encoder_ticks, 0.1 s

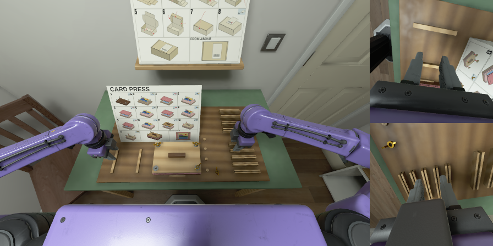R joints 79 69 85 130 -73 -98 2, 378 -227 125, 0 0 -100, 100 1 0, 34. L joints 91 90 73 138 -74 -95 -12, 335 308 130, 0 0 -100, 100 0 0, 34. Torso joints 821. Base. Head 0 57. Camera 121 0 704, 54 0 -84, 0 -100 0
2952,2834,3018,3532,1221,937,2070,34,3081,3076,2877,3618,1211,971,1906,34,821,0,0,2048,2049,2700

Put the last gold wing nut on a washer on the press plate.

2952,2832,3017,3533,1220,938,2086,34,3081,3074,2877,3617,1211,971,1906,34,821,0,0,2048,2049,2700
